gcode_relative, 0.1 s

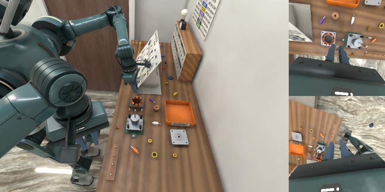R 363 -298 325, 1 0 -100, -87 -50 -1, 19. L 458 70 177, 22 -3 -98, -12 -99 0, 14. Base. Camera 488 -463 687, 3 69 -72, 100 3 7

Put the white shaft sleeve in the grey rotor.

T2 G91 G1 X1.8 Y-21.5 Z3.3 A-0.1 B-0.2 C-2.0 S6.6
